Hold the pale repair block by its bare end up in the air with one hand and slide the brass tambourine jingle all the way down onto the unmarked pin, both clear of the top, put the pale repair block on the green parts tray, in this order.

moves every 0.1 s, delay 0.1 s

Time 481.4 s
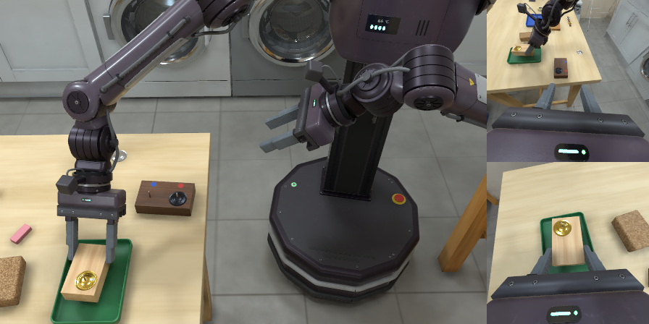C548 R428691364494576435400501510059e489594429 L508650404422561515519500598050e627641402

R502509501501500500500e502516495
R501504501501500500513e501511497
hold
R502501502500500500500
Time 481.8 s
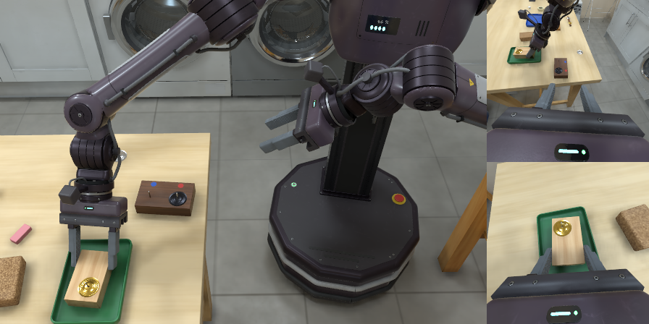C548 R428695363494577436400501509059e491599427 L508650404422561515519500598050e627641401

hold
hold
hold
hold
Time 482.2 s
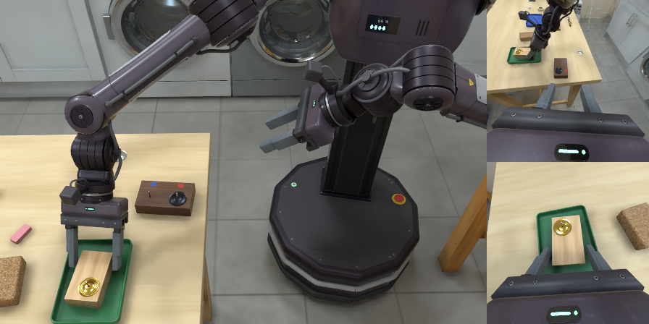C548 R428696363494577436400501509072e491600426 L508650404422561515519500598050e627641402

hold
hold
R501498500
hold
R501498501
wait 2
R502493504e504502498
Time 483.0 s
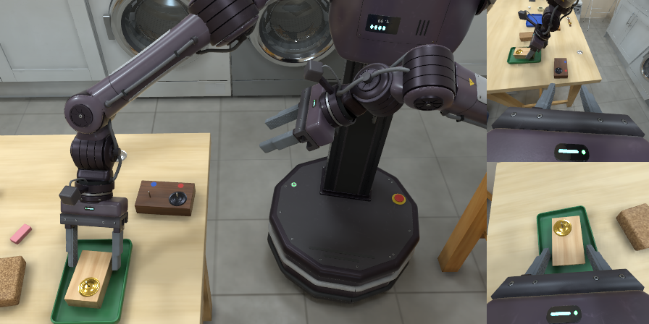C548 R428696363494577436400501509072e491600426 L508650404422561515519500598050e627641402

R502485507e509500496
R503476512
R504469518
R504465524
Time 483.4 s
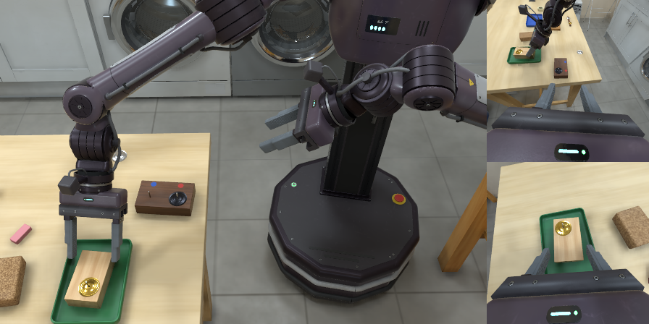C548 R428690366494577436400500510072e495597425 L508650404422561515519499598050e627641401

R504466527
R504473523
R503482516
R502491508
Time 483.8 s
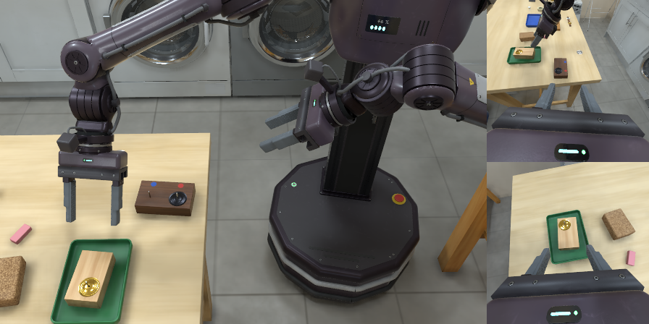C548 R429676377494577436400500510072e498587427 L508650404422561515519500598050e627641401

hold
hold
hold
hold
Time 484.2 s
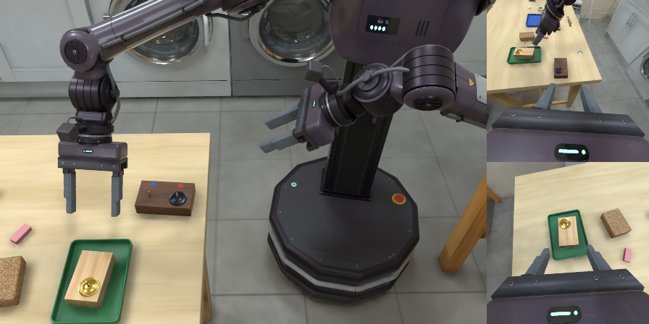C548 R429674378494577436400501509072e499586427 L508650404422561515519499598050e627641401

hold
hold
hold
hold
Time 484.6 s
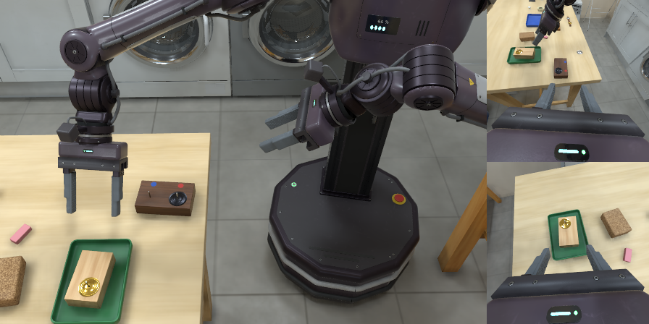C548 R429674378494577436400501509072e499586427 L508650404422561515519500598050e627641401

hold
hold
hold
hold
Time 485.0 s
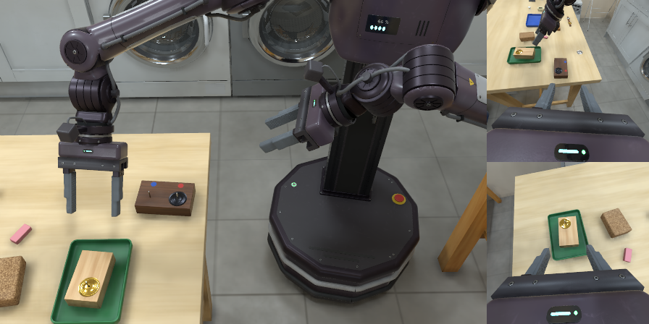C548 R429674378494577436400501509072e499586427 L508650404422561515519500598050e627641401

done
